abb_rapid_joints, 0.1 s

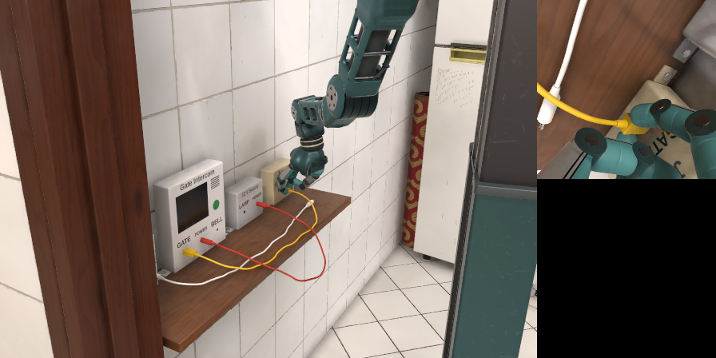R joints 55 22 56 -9 -84 -40, 363 -364 45, 47 -17 -86, 85 -18 50, 25, tips 0 30 107, 11 6 148, -17 10 151. Torso joints 795. Base. Camera 12 959 611, 28 -89 -36, -96 -29 -1
MoveAbsJ [55.3,22.3,55.9,-9.0,-83.8,-39.6], vmax, fine, tool0;
g_MoveTo 25.0;
Set_thumb [0.0,29.8,106.6];
Set_index [11.1,6.4,148.2];
Set_middle [-17.1,9.9,151.2];
Set_torso [795.3];
Set_base [0.0,0.0,0.0];

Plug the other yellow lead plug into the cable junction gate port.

MoveAbsJ [55.3,22.4,55.9,-8.9,-83.7,-39.7], vmax, fine, tool0;
g_MoveTo 40.4;
Set_thumb [0.0,29.5,106.4];
Set_index [21.3,12.5,146.1];
Set_middle [-28.7,16.5,149.7];
